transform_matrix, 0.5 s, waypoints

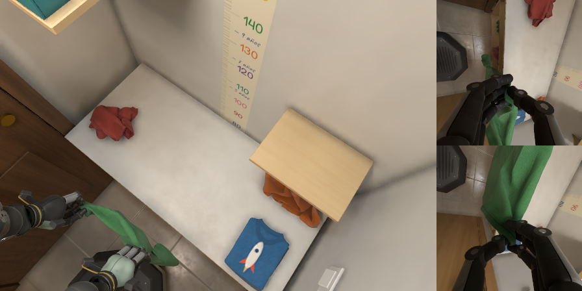R 408 -125 323, 42 0 -91, 84 37 39, 0, tips 0 -4 142, 23 2 144, 0 12 148, -23 1 144. L 404 124 322, 42 -1 -91, 91 1 42, 0, tips 0 5 142, 23 -3 144, 0 -13 147, -23 -3 144. Base. Camera 557 -280 1176, 28 21 -94, 62 -78 1
right matrix: -0.335 0.844 0.418 0.408 0.929 0.369 0.000 -0.125 -0.154 0.389 -0.908 0.323; gripper: 0.000; thumb: 0.000 -0.004 0.142; index: 0.023 0.002 0.144; middle: 0.000 0.012 0.148; ring: -0.023 0.001 0.144
left matrix: -0.003 0.910 0.415 0.404 1.000 0.006 -0.007 0.124 -0.009 0.415 -0.910 0.322; gripper: 0.000; thumb: 0.000 0.005 0.142; index: 0.023 -0.003 0.144; middle: 0.000 -0.013 0.147; ring: -0.023 -0.003 0.144
base: 0.000 0.000 0.000

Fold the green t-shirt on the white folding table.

right matrix: -0.335 0.843 0.420 0.405 0.929 0.369 0.000 -0.125 -0.155 0.390 -0.908 0.324; thumb: 0.000 0.002 0.139; index: 0.023 0.003 0.144; middle: 0.000 0.002 0.144
left matrix: -0.001 0.909 0.417 0.401 1.000 0.005 -0.007 0.124 -0.008 0.417 -0.909 0.323; thumb: 0.000 -0.002 0.139; middle: 0.000 -0.002 0.143
base: -0.001 0.000 0.000
